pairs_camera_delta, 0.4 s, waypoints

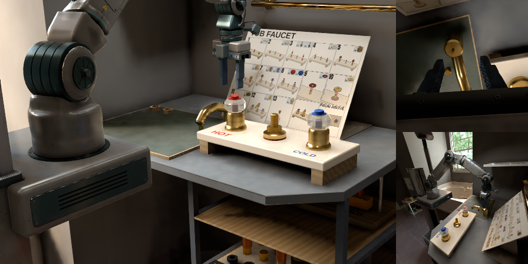R 97 -142 1629, 3 95 30, 64 21 -74, 54. Base. Camera 496, -4 -95 -30

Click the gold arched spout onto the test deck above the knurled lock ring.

position x=-5 y=+10 z=+22 rotation rx=-0.2 ry=-7.4 rz=-2.7 | base forward=+0 left=+0 turn_left=+0.0
